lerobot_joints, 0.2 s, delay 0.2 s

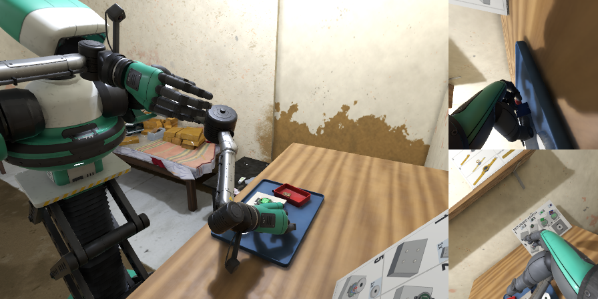R joints 120 27 -84 127 -136 78 -15, 450 116 399, 43 83 -35, 88 -48 -6, 96, tips 15 -12 123, 21 106 124, 4 106 125, -13 107 122, -28 104 102. L joints 81 27 -97 75 30 -114 60, 534 287 15, -44 70 -56, -85 -53 1, 22, tips 16 -21 107, 17 -73 108, 6 -44 74, -10 -40 66, -21 -39 59. Torso joints 222. Base. Camera 851 -250 502, -62 68 -39, 75 66 -3
{"right_j1.pos": 120.1, "right_j2.pos": 27.0, "right_j3.pos": -83.8, "right_j4.pos": 126.6, "right_j5.pos": -136.1, "right_j6.pos": 78.5, "right_j7.pos": -15.0, "right_grip.pos": 100, "right_thumb_x.pos": 14.9, "right_thumb_y.pos": -12.0, "right_thumb_z.pos": 123.1, "right_index_x.pos": 21.1, "right_index_y.pos": 105.6, "right_index_z.pos": 124.2, "right_middle_x.pos": 3.9, "right_middle_y.pos": 106.3, "right_middle_z.pos": 125.3, "right_ring_x.pos": -12.6, "right_ring_y.pos": 106.7, "right_ring_z.pos": 121.6, "right_little_x.pos": -28.1, "right_little_y.pos": 104.3, "right_little_z.pos": 102.2, "left_j1.pos": 80.6, "left_j2.pos": 26.5, "left_j3.pos": -97.5, "left_j4.pos": 74.9, "left_j5.pos": 30.4, "left_j6.pos": -114.4, "left_j7.pos": 60.2, "left_grip.pos": 23, "left_thumb_x.pos": 16.5, "left_thumb_y.pos": -21.2, "left_thumb_z.pos": 106.5, "left_index_x.pos": 16.6, "left_index_y.pos": -72.7, "left_index_z.pos": 108.1, "left_middle_x.pos": 6.3, "left_middle_y.pos": -43.5, "left_middle_z.pos": 74.2, "left_ring_x.pos": -9.6, "left_ring_y.pos": -40.2, "left_ring_z.pos": 65.9, "left_little_x.pos": -21.0, "left_little_y.pos": -39.2, "left_little_z.pos": 59.4, "t1.pos": 222.0, "forward.pos": 0.0, "left.pos": 0.0, "turn_left.pos": 0.0}

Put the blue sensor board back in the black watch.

{"right_j1.pos": 120.3, "right_j2.pos": 27.0, "right_j3.pos": -83.6, "right_j4.pos": 126.5, "right_j5.pos": -135.8, "right_j6.pos": 78.6, "right_j7.pos": -15.1, "right_grip.pos": 100, "right_thumb_x.pos": 14.9, "right_thumb_y.pos": -12.0, "right_thumb_z.pos": 123.1, "right_index_x.pos": 21.1, "right_index_y.pos": 105.6, "right_index_z.pos": 124.3, "right_middle_x.pos": 3.9, "right_middle_y.pos": 106.3, "right_middle_z.pos": 125.3, "right_ring_x.pos": -12.6, "right_ring_y.pos": 106.7, "right_ring_z.pos": 121.6, "right_little_x.pos": -28.2, "right_little_y.pos": 104.3, "right_little_z.pos": 102.2, "left_j1.pos": 83.3, "left_j2.pos": 27.2, "left_j3.pos": -99.8, "left_j4.pos": 76.8, "left_j5.pos": 33.3, "left_j6.pos": -115.0, "left_j7.pos": 61.3, "left_grip.pos": 23, "left_thumb_x.pos": 16.0, "left_thumb_y.pos": -21.1, "left_thumb_z.pos": 106.6, "left_index_x.pos": 16.5, "left_index_y.pos": -72.8, "left_index_z.pos": 108.1, "left_middle_x.pos": 6.3, "left_middle_y.pos": -43.5, "left_middle_z.pos": 74.3, "left_ring_x.pos": -9.6, "left_ring_y.pos": -40.2, "left_ring_z.pos": 65.9, "left_little_x.pos": -20.7, "left_little_y.pos": -39.2, "left_little_z.pos": 59.5, "t1.pos": 220.6, "forward.pos": 0.1, "left.pos": 0.1, "turn_left.pos": 0.0}
